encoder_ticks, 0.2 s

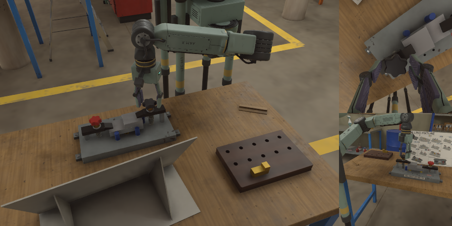R joints 5 114 77 98 64 99 -72, 471 -407 137, 0 0 -100, -58 -81 0, 57. Torso joints 559. Base. Camera 1218 -601 731, -72 26 -65, 36 93 -2
2102,3348,2921,3162,2773,3172,1231,57,559,0,0,2048

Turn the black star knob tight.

2099,3357,2927,3161,2765,3165,889,57,558,0,0,2048
